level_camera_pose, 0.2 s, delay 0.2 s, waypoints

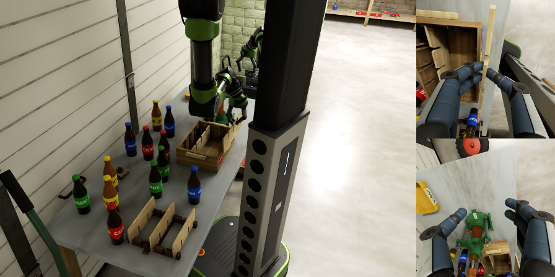R 247 797 1899, 0 100 0, 88 0 -47, 68, tips 0 -43 145, 12 42 147, -12 42 147. L 153 857 1408, -3 100 2, 93 4 -37, 0, tips 0 7 144, 12 -9 146, -12 -10 146. Base. Camera 1040, 1 56 83, 100 -2 0
R562699725500600500588500453068t500500500i500500500m500500500 L538714602497600502593504463000t500500500i500500500m500500500 B500500500

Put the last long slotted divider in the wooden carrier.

R562699725500600500589500454068 L519710605492600503593508465000t500478487i500519491m500519491 B501500500
